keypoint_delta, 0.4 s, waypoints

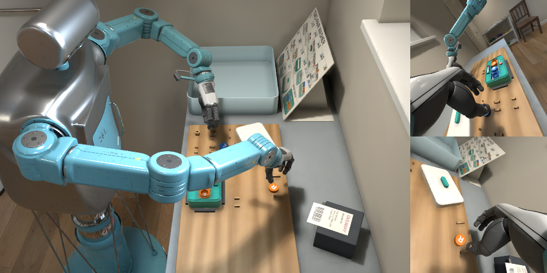R 172 967 857, 0 100 1, 73 -1 68, 40, tips 15 19 124, 24 74 126, 7 75 125. L -35 938 1081, -1 97 -24, -38 22 90, 33, tips 15 -23 125, 24 -71 125, 6 -71 125. Base. Camera 1067, -3 68 73, 100 5 0

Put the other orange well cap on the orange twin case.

R496563505496499496502500502t500500500i500500500m500500500 L500500500498502504501500496t500500500i500500500m500500500 B500500500
